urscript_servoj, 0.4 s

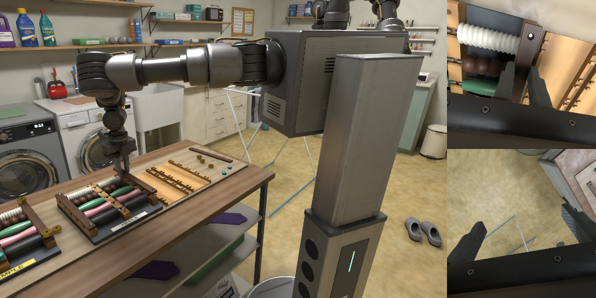R joints 135 33 -90 137 -76 43 -160, 339 -187 453, 0 0 -100, 0 100 0, 110. L joints 80 79 -104 91 -65 -2 -51, 383 607 89, 1 0 -100, 46 -89 0, 20. Torso joints 834. Base. Camera -610 589 582, 85 -34 -40, -36 -93 1
servoj([2.3598, 0.5706, -1.5756, 2.3871, -1.3257, 0.7531, -2.7995]) # right
rq_move(0) # right
servoj([1.3894, 1.3766, -1.8223, 1.5822, -1.1340, -0.0416, -0.8932]) # left
rq_move(209) # left
set_torso([0.834])
set_base([0.000, 0.000, 0.0000])

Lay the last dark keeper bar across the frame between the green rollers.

servoj([2.3601, 0.5713, -1.5752, 2.3883, -1.3253, 0.7534, -2.7988]) # right
servoj([1.3381, 1.3530, -1.8357, 1.5513, -1.0704, -0.0425, -0.8996]) # left
rq_move(255) # left
set_base([0.000, 0.000, 0.0005])
